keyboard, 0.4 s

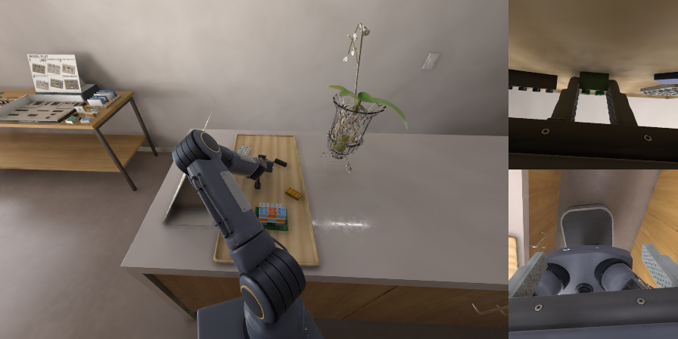R 404 233 -63, 0 100 0, 24 0 -97, 110. L 49 653 723, 20 57 80, -97 -1 25, 30. Base. Head 76 44. Camera 679, 0 70 72, 100 0 0

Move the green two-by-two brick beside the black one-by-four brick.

L> r8 z15
